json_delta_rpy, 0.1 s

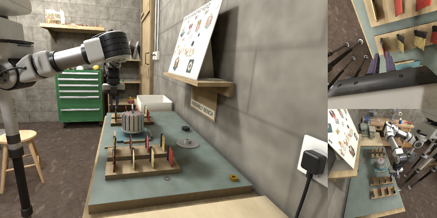R 546 294 128, 1 0 -100, 100 6 1, 17. Base. Camera 632 -762 377, 17 96 -24, 99 -16 3

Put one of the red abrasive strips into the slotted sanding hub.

{"arm": {"position": {"x": 0.6, "y": -0.2, "z": -3.6}}}
